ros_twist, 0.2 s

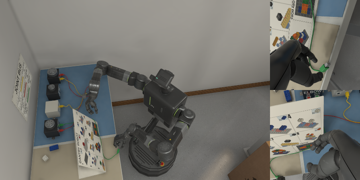R 448 -286 250, 11 64 -76, 34 -74 -58, 31, tips 15 24 124, 24 70 125, 6 70 125, -10 40 66, -21 39 60. L 444 -35 45, 41 28 -87, -50 86 4, 15, tips 15 -26 125, 15 -68 126, 6 -43 74, -10 -40 66, -21 -39 60. Base. Camera 884 498 1652, -45 -41 -79, -70 71 3

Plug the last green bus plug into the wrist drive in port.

right_twist: {linear: {x: -0.002, y: 0.001, z: 0.001}, angular: {x: 0.00, y: 0.00, z: 0.00}}
right_gripper: {position: 0.031}
right_thumb: {thumb_x: 0.000, thumb_y: 0.000, thumb_z: 0.000}
right_index: {index_x: 0.000, index_y: 0.000, index_z: 0.000}
right_middle: {middle_x: 0.000, middle_y: 0.000, middle_z: 0.000}
right_ring: {ring_x: 0.000, ring_y: 0.000, ring_z: 0.000}
right_little: {little_x: 0.000, little_y: 0.000, little_z: 0.000}
left_twist: {linear: {x: 0.010, y: 0.007, z: -0.067}, angular: {x: -0.01, y: -0.01, z: -0.01}}
left_gripper: {position: 0.015}
left_thumb: {thumb_x: 0.000, thumb_y: 0.000, thumb_z: 0.000}
left_index: {index_x: 0.000, index_y: 0.000, index_z: 0.000}
left_middle: {middle_x: 0.000, middle_y: 0.000, middle_z: 0.000}
left_ring: {ring_x: 0.000, ring_y: 0.000, ring_z: 0.000}
left_little: {little_x: 0.000, little_y: 0.000, little_z: 0.000}
cmd_vel: {linear: {x: 0.000, y: 0.000}, angular: {z: 0.00}}
